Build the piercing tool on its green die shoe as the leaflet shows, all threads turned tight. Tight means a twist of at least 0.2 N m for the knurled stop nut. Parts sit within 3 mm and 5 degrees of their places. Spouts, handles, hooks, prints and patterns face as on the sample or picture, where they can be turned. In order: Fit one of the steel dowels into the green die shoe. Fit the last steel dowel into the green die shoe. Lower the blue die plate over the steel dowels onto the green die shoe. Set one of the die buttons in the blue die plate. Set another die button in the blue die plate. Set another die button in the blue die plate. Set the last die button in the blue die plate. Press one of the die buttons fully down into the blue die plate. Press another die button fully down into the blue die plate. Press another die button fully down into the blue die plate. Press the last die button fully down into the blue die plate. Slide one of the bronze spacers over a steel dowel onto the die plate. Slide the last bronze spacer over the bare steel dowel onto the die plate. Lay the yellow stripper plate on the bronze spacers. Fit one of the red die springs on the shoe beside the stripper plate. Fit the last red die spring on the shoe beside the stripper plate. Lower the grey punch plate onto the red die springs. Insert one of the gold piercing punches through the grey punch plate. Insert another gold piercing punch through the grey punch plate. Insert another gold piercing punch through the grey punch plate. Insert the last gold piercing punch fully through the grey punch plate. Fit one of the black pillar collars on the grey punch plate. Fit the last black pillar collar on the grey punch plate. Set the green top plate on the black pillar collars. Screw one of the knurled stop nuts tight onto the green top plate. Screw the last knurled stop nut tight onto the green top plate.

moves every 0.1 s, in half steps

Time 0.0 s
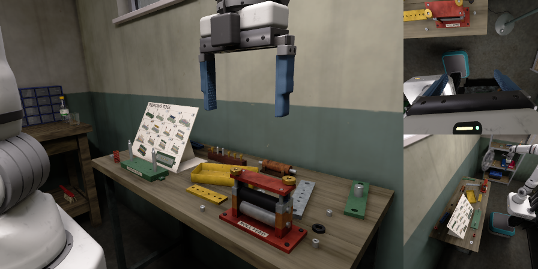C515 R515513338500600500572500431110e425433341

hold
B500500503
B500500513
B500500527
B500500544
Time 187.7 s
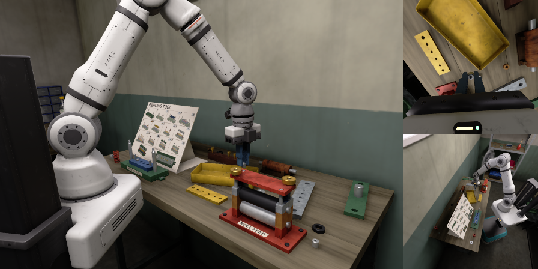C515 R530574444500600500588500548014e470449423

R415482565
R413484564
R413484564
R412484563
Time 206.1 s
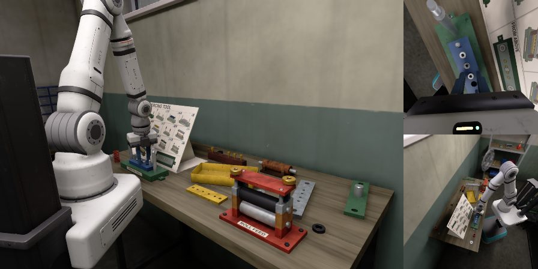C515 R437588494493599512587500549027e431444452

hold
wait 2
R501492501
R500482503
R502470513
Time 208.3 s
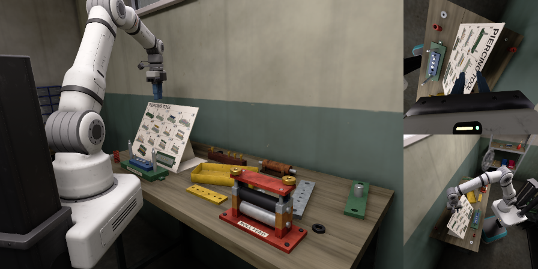C515 R448528554497600501531500595027e430450462

R530464594500470497500
R531472589500472497500
R531478581500476497500
R526484563500484497500
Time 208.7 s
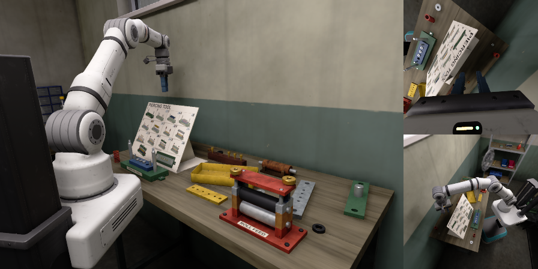C515 R454522572500600499512501599027e434465480

R519490545
R511494524
R505498510
hold
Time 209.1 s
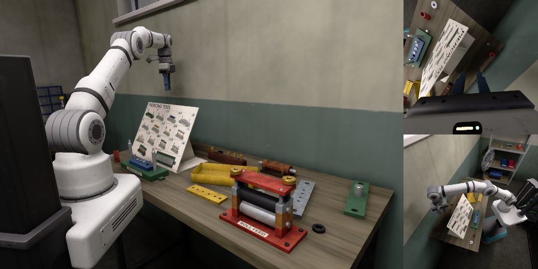C515 R456521577500600500511500599027e436474487

hold
R491496483500498500500
R482492467
R476488453503498500500
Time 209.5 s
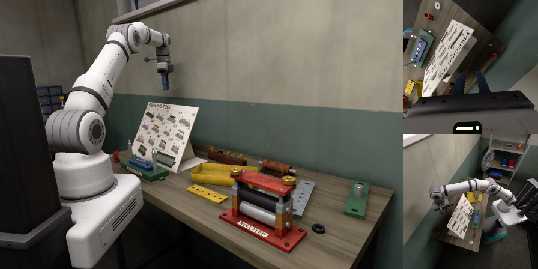C515 R454520572500600500510500599027e434469483

R476492453500496500500
R479494461
R483496474500498500500
R491498483
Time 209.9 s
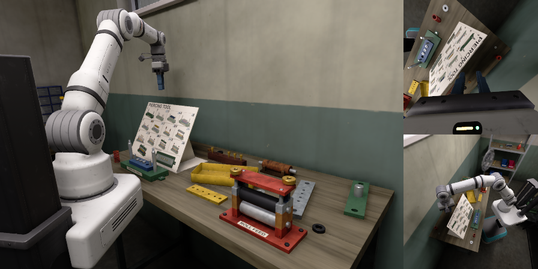C515 R450519565500600500508500600027e431459474

hold
R500500500
hold
hold
hold
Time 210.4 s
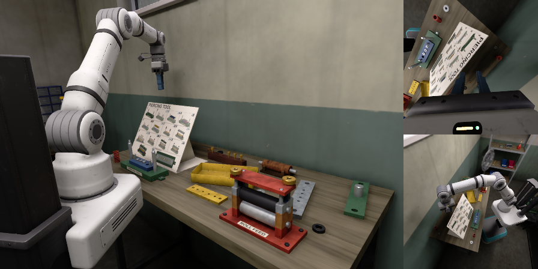C515 R449519564500600500508500600027e431458473

R500494500
R500482500e500484500
R500468500e500468500
R500460500e500458500
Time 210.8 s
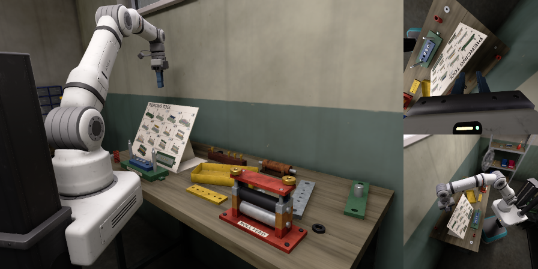C515 R449515564500600500508500600027e431455473

R500468500e500466500
R500482500e500480500
hold
hold
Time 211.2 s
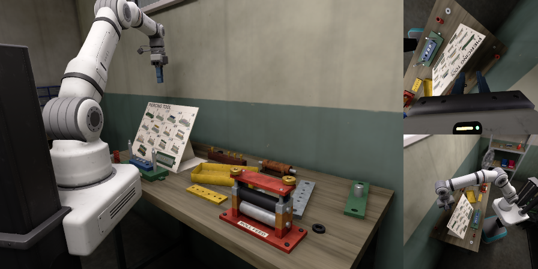C515 R449511564500600500508500600027e431450473

hold
B504500500
B513500500
B523500500
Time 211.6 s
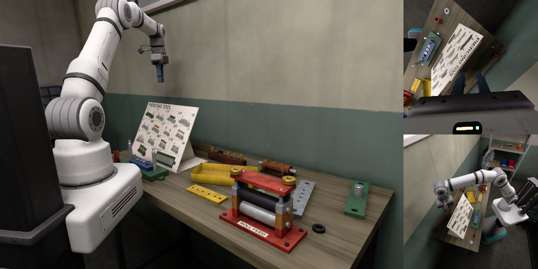C515 R450510568500600500508500600027e432450476

B530500500
B533500500
B532500500
B526500500
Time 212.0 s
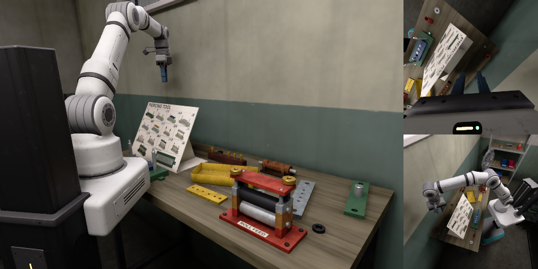C515 R453511581500600500508500600027e434450489

B516500500
hold
hold
hold
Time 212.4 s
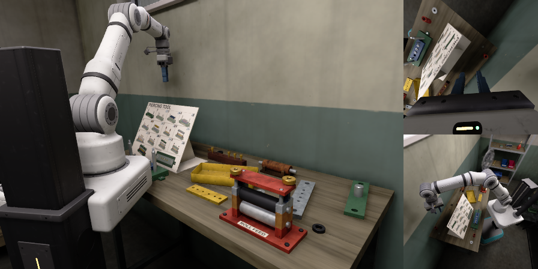C515 R453510583500600500508500600027e435450492

hold
hold
hold
hold
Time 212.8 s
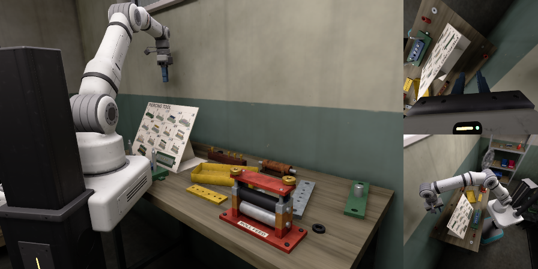C515 R453511584500600500508500600027e435450493

hold
R499524507500504500500
R496550513500508500500
R492580523500514500500
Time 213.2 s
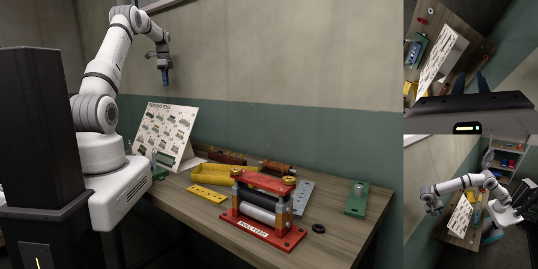C515 R453518586500600500512500599027e435452494

R493596529500520500500
R491604530500524500500
R493606531500526500500
R491606530500526500500
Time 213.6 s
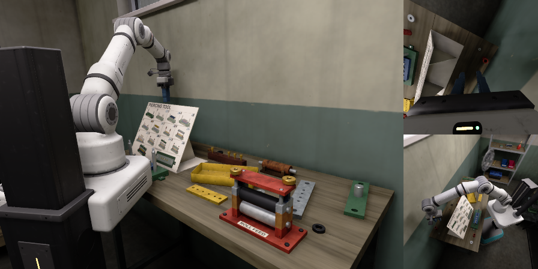C515 R451540592500600500530500595027e435460502

R491606530501528499500
R491604530501528499500
R491604530501526501500
R493606531501526501500
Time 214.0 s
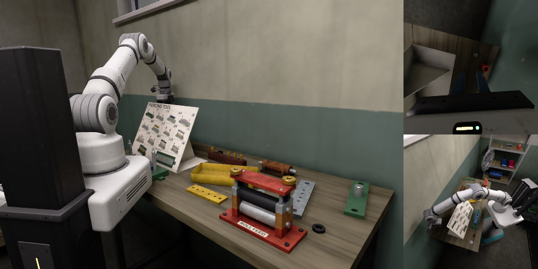C515 R449563599500600500549500587027e436472511

R493604531500526500500
R491594527501522499500
R492582523501518499500
R495560517500512500500
